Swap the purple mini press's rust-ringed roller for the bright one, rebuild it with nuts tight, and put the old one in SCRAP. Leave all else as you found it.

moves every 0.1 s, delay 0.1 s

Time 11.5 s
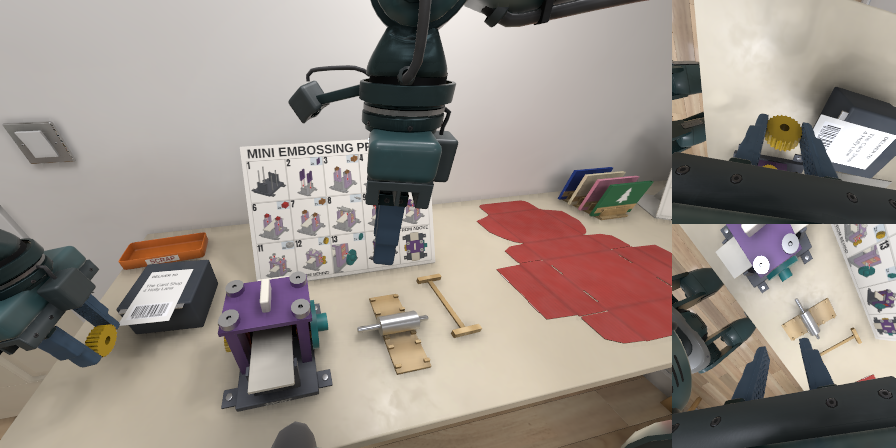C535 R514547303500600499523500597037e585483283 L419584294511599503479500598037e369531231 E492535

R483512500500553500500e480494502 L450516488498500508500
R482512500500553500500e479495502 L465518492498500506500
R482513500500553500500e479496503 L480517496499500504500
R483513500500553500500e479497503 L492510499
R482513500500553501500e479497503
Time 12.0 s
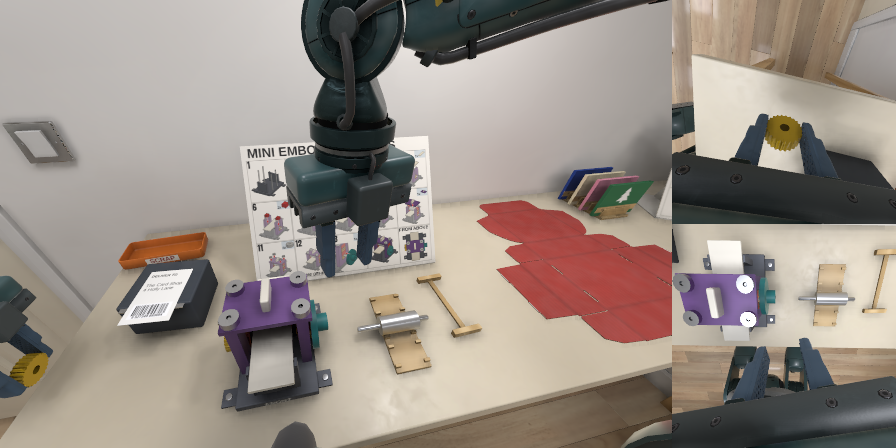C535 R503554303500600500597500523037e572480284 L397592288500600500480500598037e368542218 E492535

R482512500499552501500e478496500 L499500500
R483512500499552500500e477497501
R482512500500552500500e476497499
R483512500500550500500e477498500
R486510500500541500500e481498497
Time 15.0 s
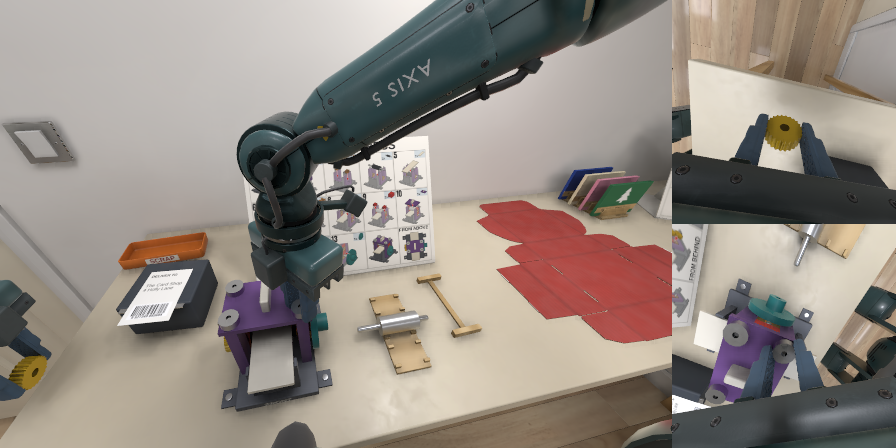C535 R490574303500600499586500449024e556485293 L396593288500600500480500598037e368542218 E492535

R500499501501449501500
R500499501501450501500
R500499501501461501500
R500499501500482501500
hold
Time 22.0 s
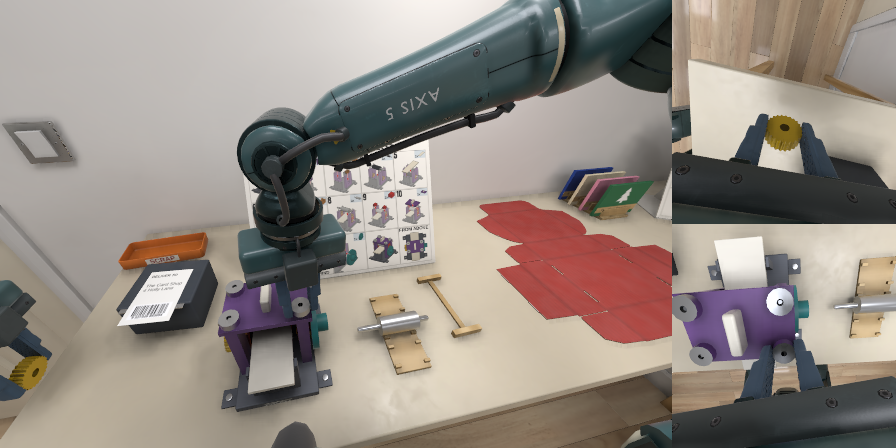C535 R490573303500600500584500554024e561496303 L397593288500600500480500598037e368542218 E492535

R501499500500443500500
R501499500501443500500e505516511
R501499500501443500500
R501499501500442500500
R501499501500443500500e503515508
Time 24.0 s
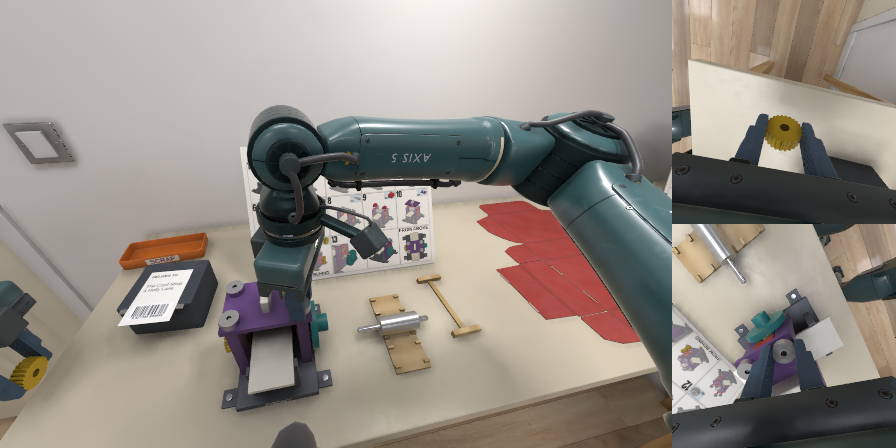C535 R490572303499600500487500401024e564526317 L396593288500600500480500598037e368542218 E492535

R499498499500500500500
hold
hold
R507494500500509500500
R516488501499519500500
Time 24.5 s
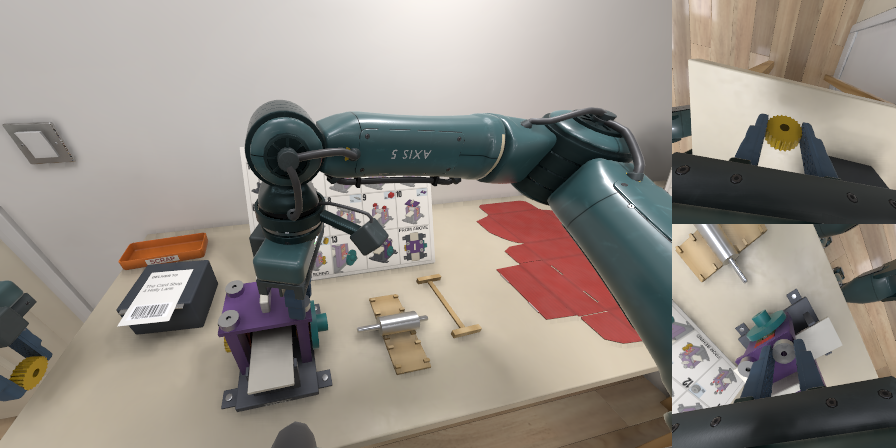C535 R490572303499600500486500401024e564525317 L397593288500600500480500598037e368542218 E492535

R530489501499533500500e531489492
R542494501499546500500e543489487
R547498501500551500500e548493484
R548501501499553499500e549496481
R549504501499554499500e548499477
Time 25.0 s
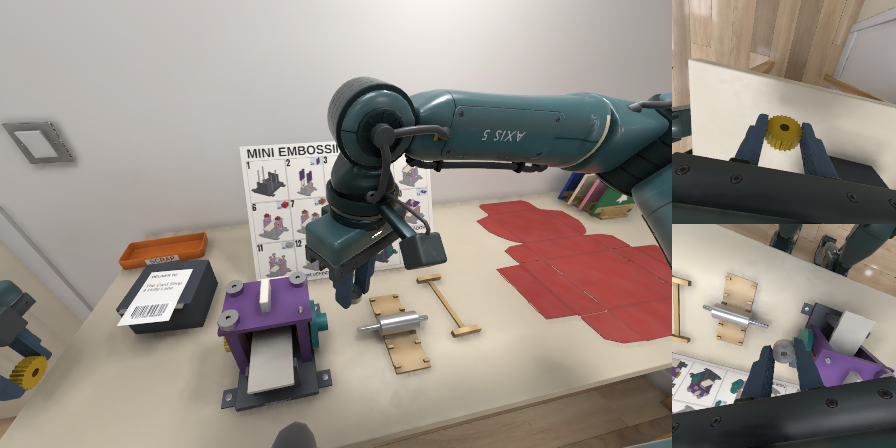C535 R513568304499600501415500447024e588520310 L396593288500600500480500598037e368542218 E492535

R548506501499553499500e547502474
R547507501500552500500e544505471
R546509501500552500500e543509469
R546512501499552499500e540514468
R546514501499553499500e537516465
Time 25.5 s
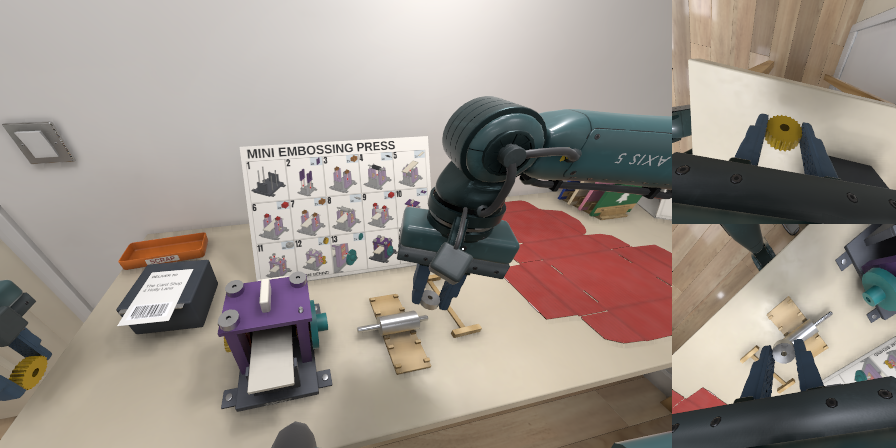C535 R539573305500600500410500544024e613525294 L396593288500600500480500598037e368542218 E492535

R545517501500553499500e535517462
R544520500500553500500
R539525501500552500500
R536529501500552499500
R531533501500552499500
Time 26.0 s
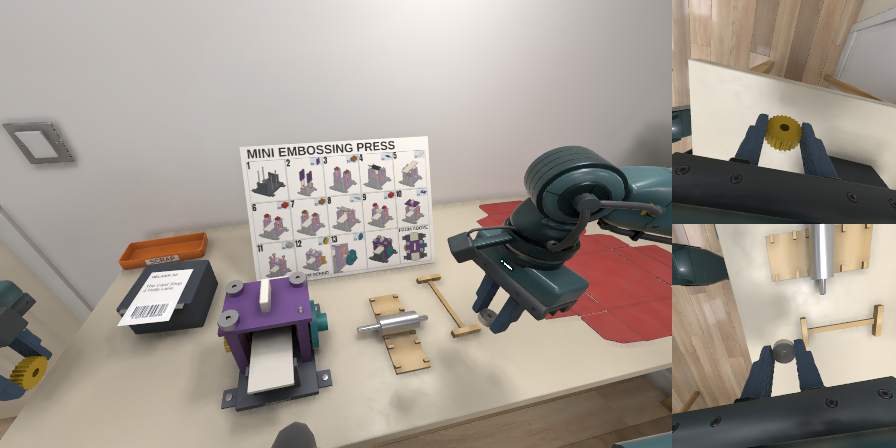C535 R562585306500600500489500599024e629536273 L396593288500600500480500598037e368542218 E492535

R527538500500552500500
R518538500500547500500
R509535500500540500500
R503527500500523500500
R501518500500508500500
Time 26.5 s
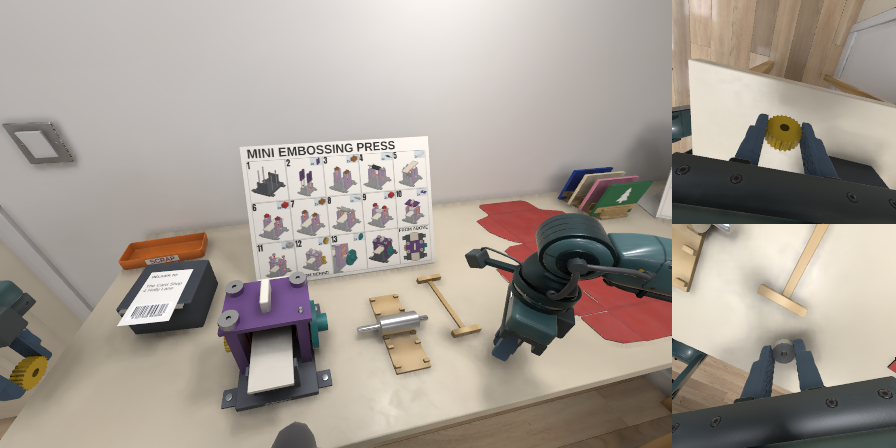C535 R570605306500600499562500579024e633543265 L397593288500600500480500598037e368542218 E492535

R500509500
hold
hold
R499501500500500500513
hold
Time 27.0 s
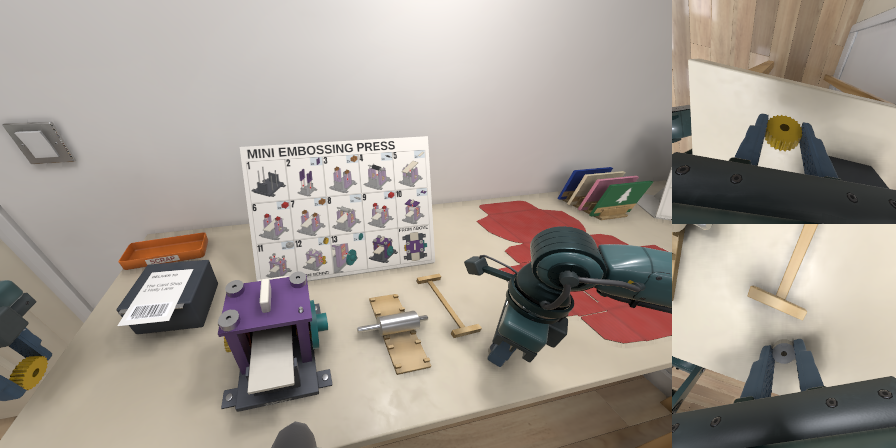C535 R570607306500600499563500578030e633543265 L397593288500600500480500598037e368542218 E492535

hold
hold
R500493500500501500500
R499482500500503500500
R495469501500511500500
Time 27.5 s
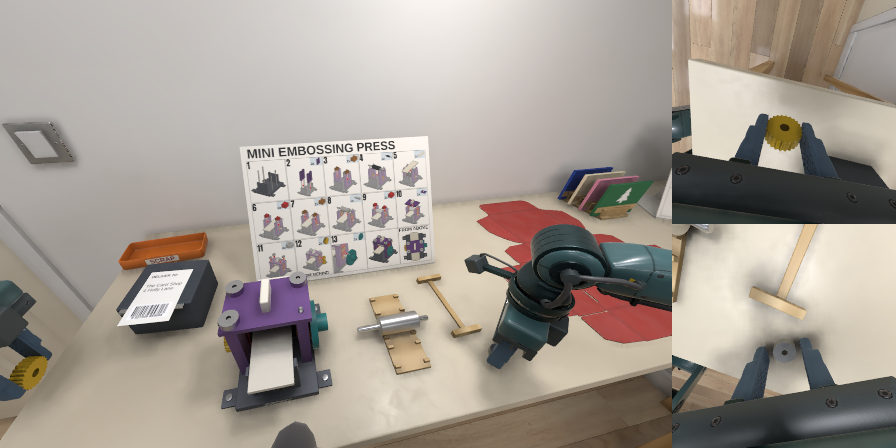C535 R570605306500600499564500577037e633543265 L396593288500600500480500598037e368542218 E492535

R488457502500523500500
R477453504500530500500e490480525
R466456505500533500500
R458461506500533500500
R452468507499533501500
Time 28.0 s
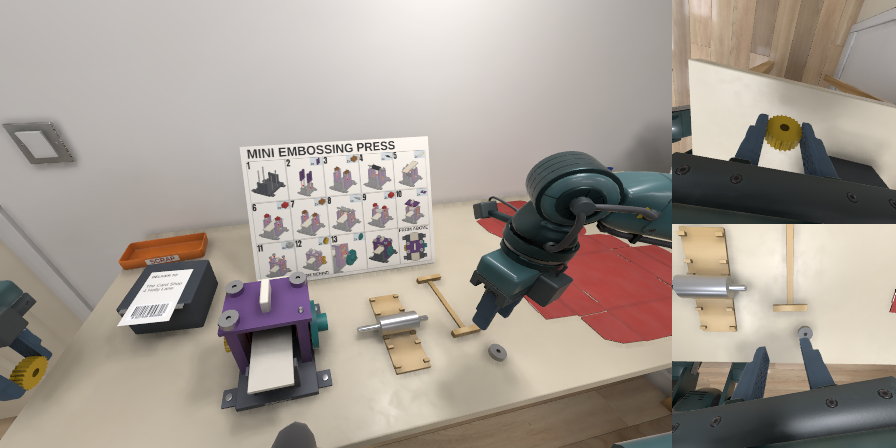C535 R556580308501600500595499532037e625532280 L397593288500600500480500598037e368542218 E492535

R448475508499533501500e462467543
R446480508500534501500e457468539
R445484508500534500500e453470535
R444487507499533500500e449473531
R443490508500533501500e447476525
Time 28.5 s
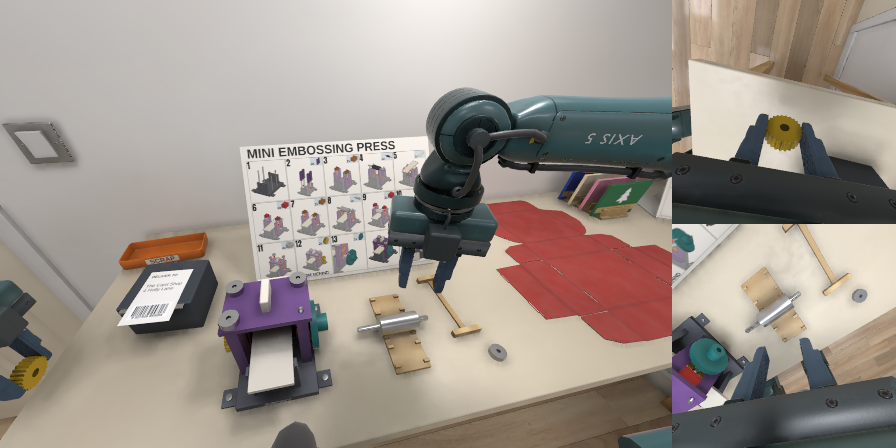C535 R529569311501600499597499476037e606518298 L397593288500600500480500598037e368542218 E492535

R442493508500534501500
R442496508500533501500
R441498509500533501500
R448503508500530501500
R458509506500526500500
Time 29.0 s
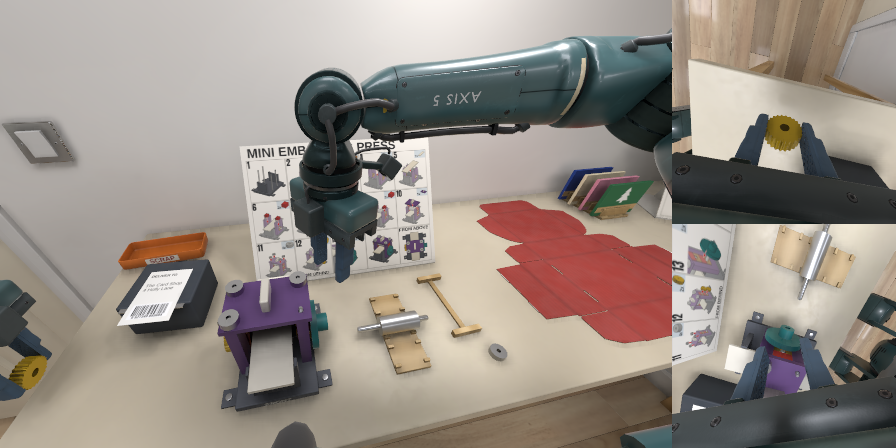C535 R495567316500600500560500420037e569506309 L397593288500600500480500598037e368542218 E492535

R472515504500518500500
R488519502
R498516501
hold
R501501500
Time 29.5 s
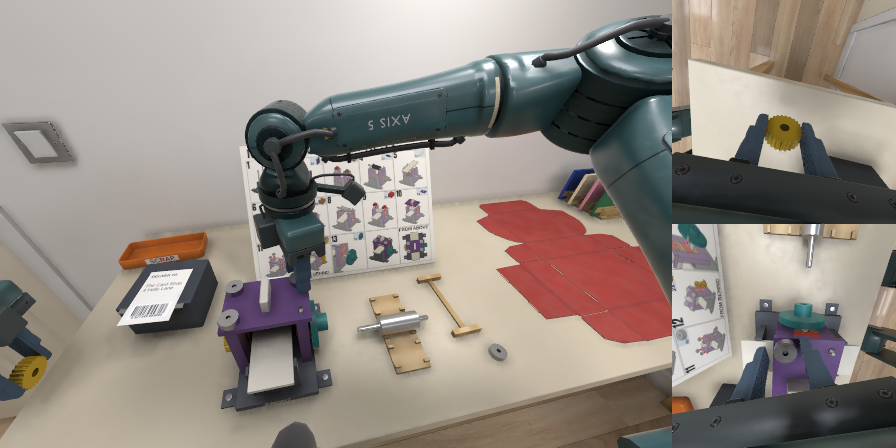C535 R487574317500600500547500412037e561508311 L396593288500600500480500598037e368542218 E492535

hold
hold
hold
R500500500500500500463
hold
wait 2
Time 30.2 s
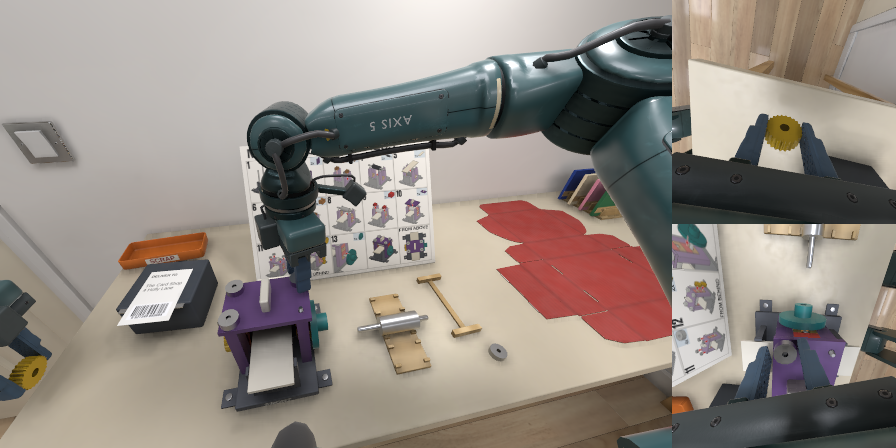C535 R487574317500600500547500412025e561508311 L396593288500600500480500598037e368542218 E492535

hold
hold
R500500501500497500500
R500500501500477500500
R500500501500455500500
R500500500501446501500
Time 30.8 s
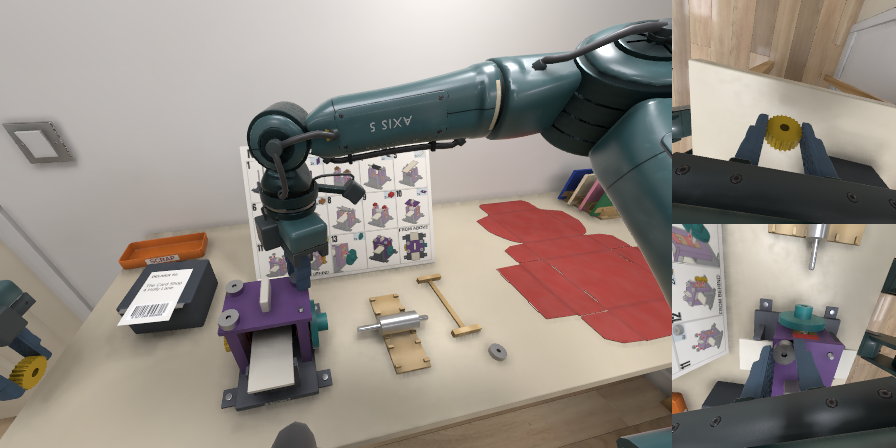C535 R487574317500600499567499425024e562510312 L397593288500600500480500598037e368542218 E492535

R500500500501445501500
R500500500501445501500
R500500500501445501500e501509504
R501500499500445500500
R501500499500449500500
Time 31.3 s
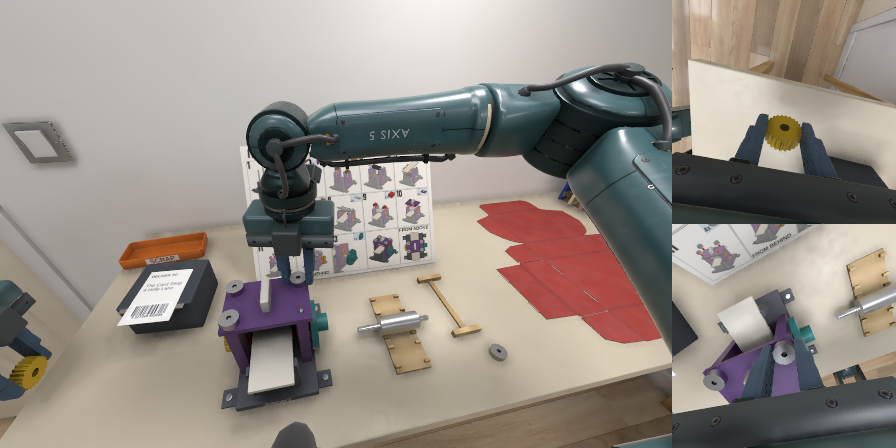C535 R487574317500600499600500510024e562516314 L397593288500600500480500598037e368542218 E492535

R501500499500468500500
hold
hold
R502500500500500500500
hold
hold
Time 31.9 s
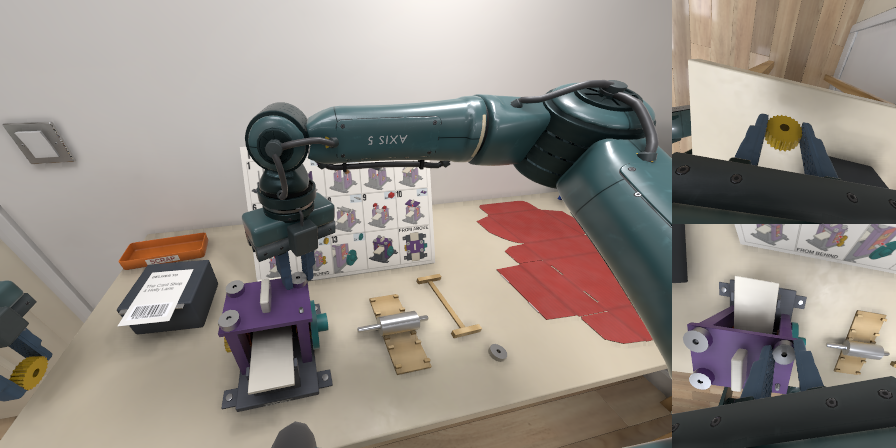C535 R487574317501600499583500556024e562519316 L397593288500600500480500598037e368542218 E492535

R498500506500500500513
R496499512
R500500510
R505500503
R508500495
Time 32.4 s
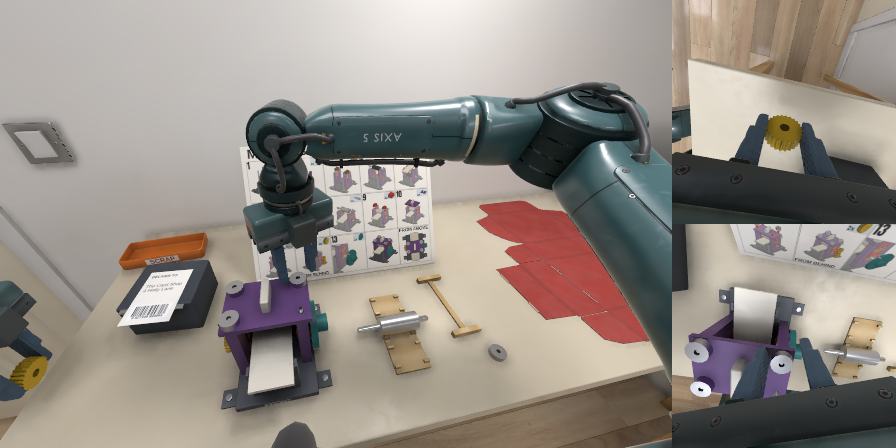C535 R487574320500600499583500556038e562519316 L397593288500600500480500598037e368542218 E492535

R510500489
R512500487
R513500488
R515500494
R517500501
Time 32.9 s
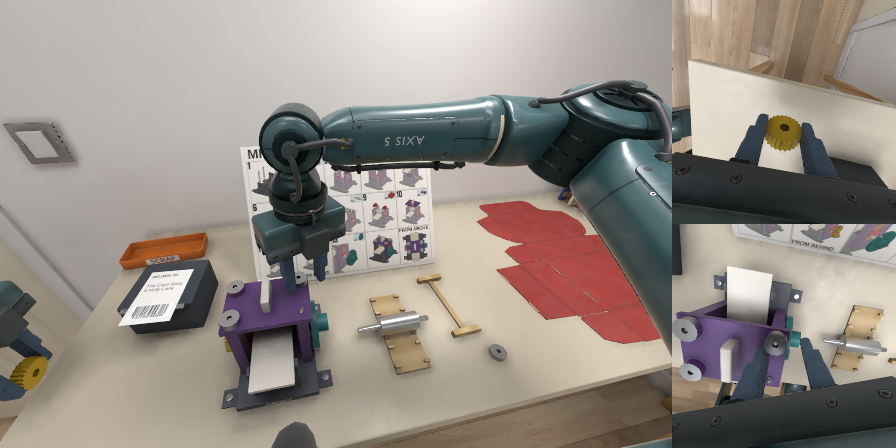C535 R492574314500600499582501557038e567519315 L397593288500600500480500598037e368542218 E492535

R517500509
R513500514
R505500515501501500500
R497501517
R491501517
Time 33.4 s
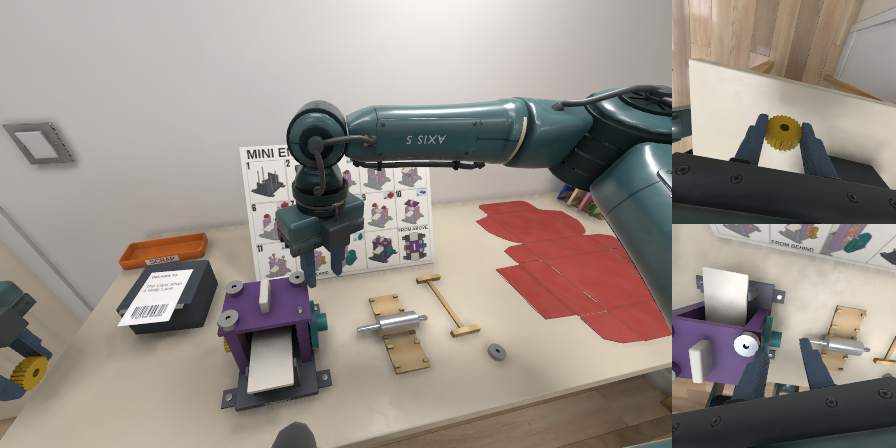C535 R497574319501600499582500557037e571520315 L396593288500600500480500598037e368542218 E492535

R489501513
R487501508
R484501503
R482501496
R483501488
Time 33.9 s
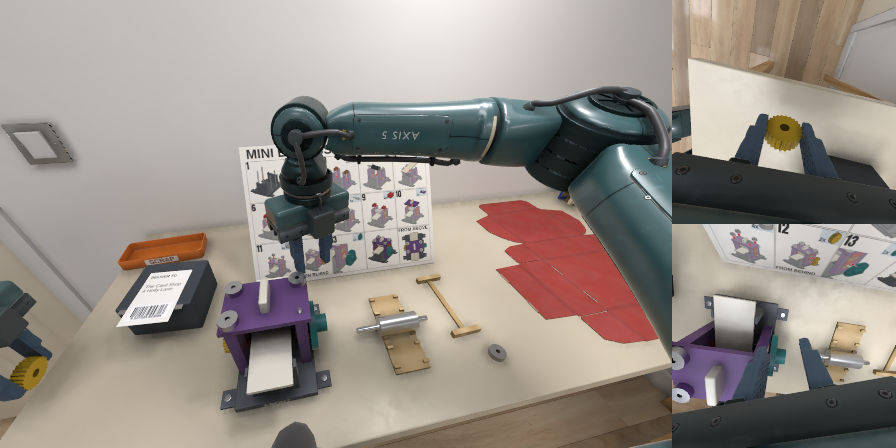C535 R491574325501600500583499556036e566520315 L396593288500600500480500598037e368542218 E492535

R491501483
R499501480
R507501478
R513501482
R514501489e511495497
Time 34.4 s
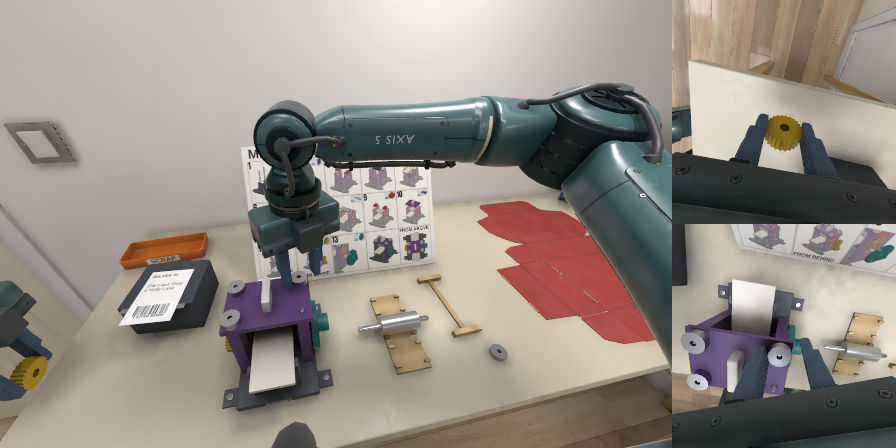C535 R489574316499600500583501556038e565519316 L397593288500600500480500598037e368542218 E492535

R515501493
R518501500
R518501508
R512501514
R505501515
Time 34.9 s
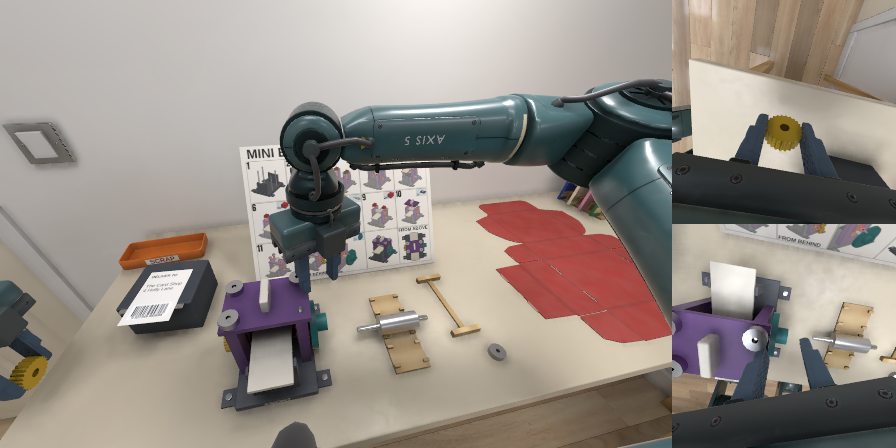C535 R496574316500600499582501557037e571519315 L396593288500600500480500598037e368542218 E492535

R498501517
R492501517
R488501513
R487500510
R484500504
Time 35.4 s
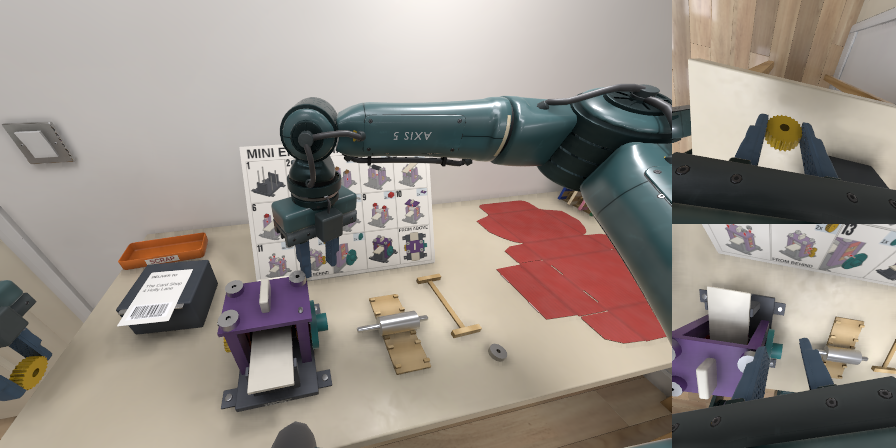C535 R493574324501600500583500556037e567520315 L396593288500600500480500598037e368542218 E492535

R482500496
R484501488
R490501484
R498501480
R506501478
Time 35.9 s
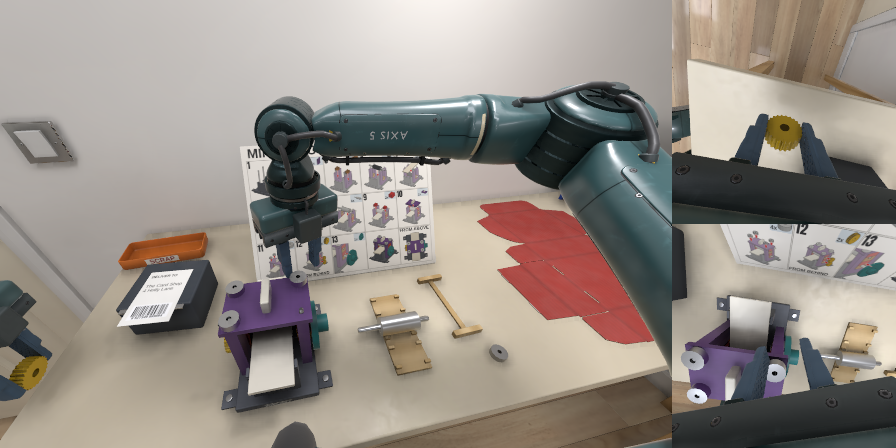C535 R487574320499600501583500555038e563519315 L397593288500600500480500598037e368542218 E492535

R513501482
R512500487
R506500490
R500500494499505499500
R494499502499524500500
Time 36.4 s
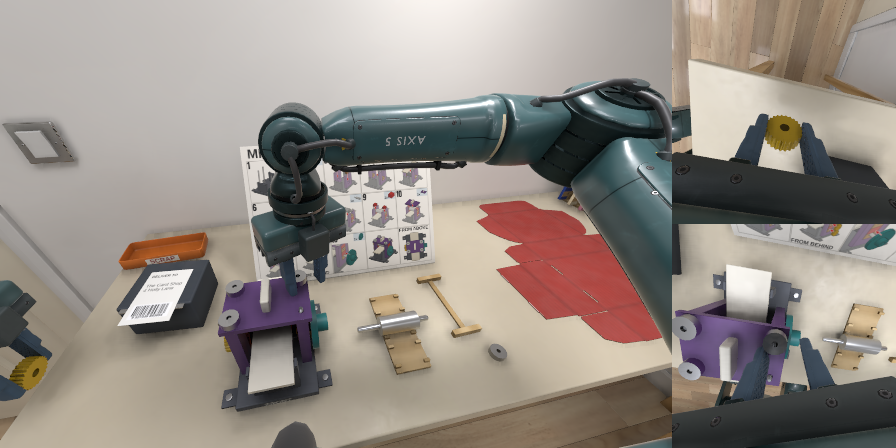C535 R490574314500600499584500554037e565518315 L396593288500600500480500598037e368542218 E492535

R490498509500545500500
R493498507500555499500e492486495
R497499502499554500500e496485494
R500500500499534500500
R501500500500511500500
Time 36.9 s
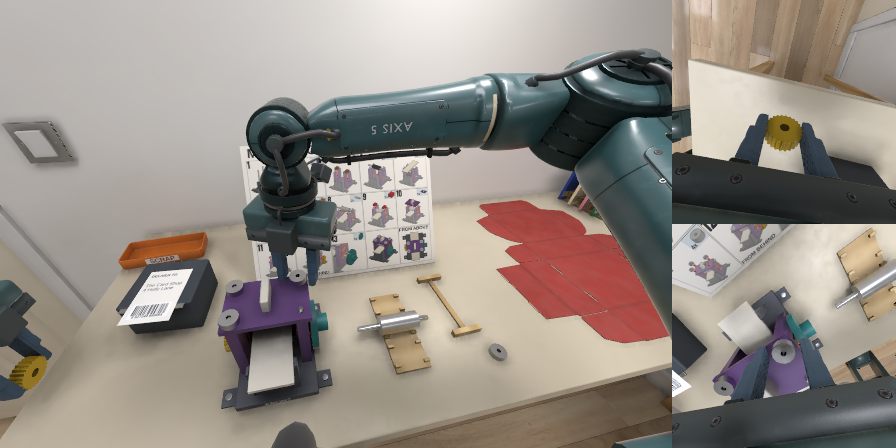C535 R487573316500600499596500473037e562513313 L396593288500600500480500598037e368542218 E492535

R500500500
hold
R500500500500500500463
hold
hold
hold
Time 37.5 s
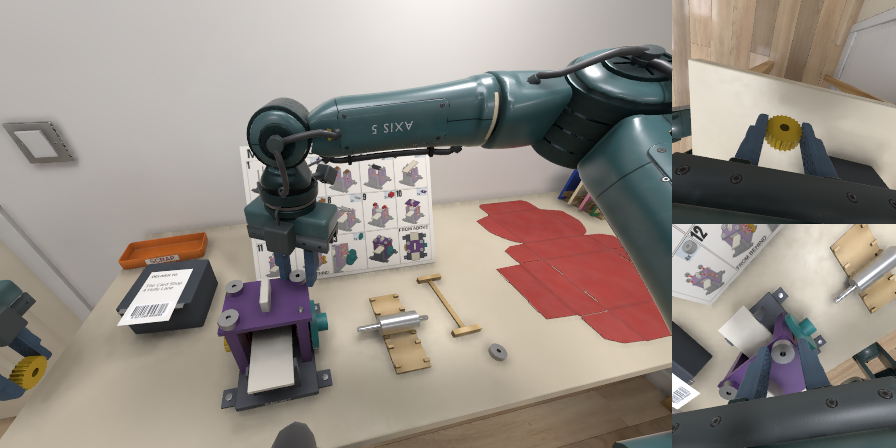C535 R487573316500600500596500472025e562512313 L397593288500600500480500598037e368542218 E492535

R501500499
hold
R501500499500495500500
R501500499500475500500
R501500499500453499500
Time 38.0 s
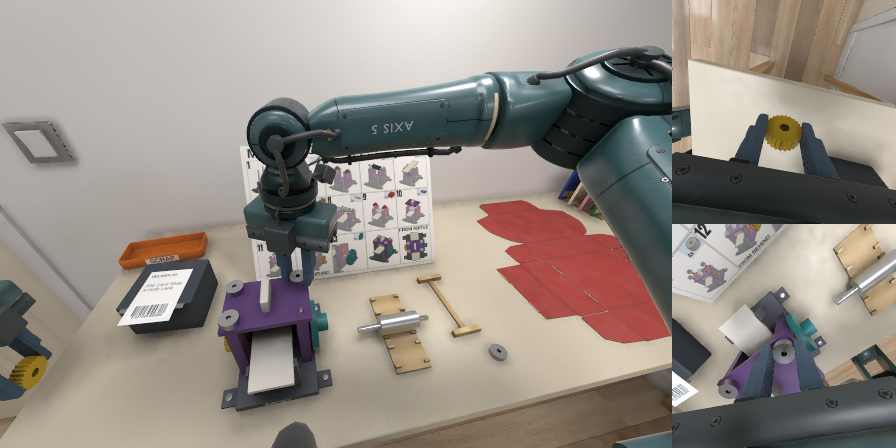C535 R487573316500600500598500479024e562512313 L397593288500600500480500598037e368542218 E492535

R501500499501443500500
R501500499501441500500
R501500499500441500500
R502500499500441500500
R502500500501442500500
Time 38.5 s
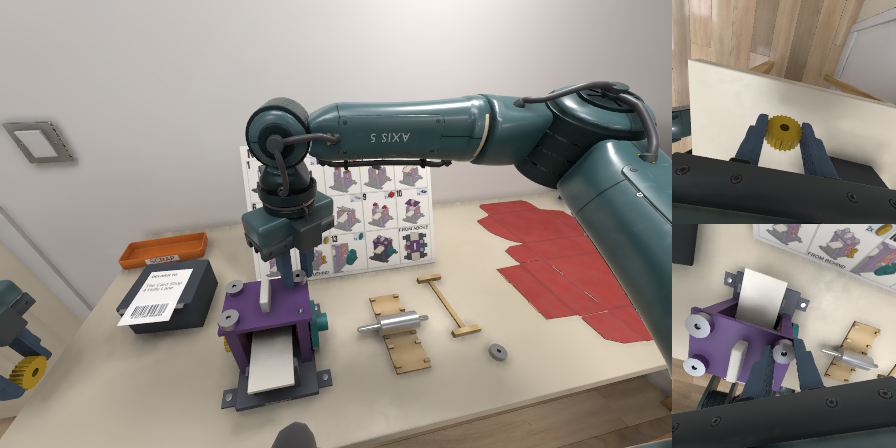C535 R487573316500600500566500575024e562519316 L397593288500600500480500598037e368542218 E492535

R502500500501441499500
R502500500501441499500
R502500500501441499500
R502500500501441500500e500507502
R502500500501440500500
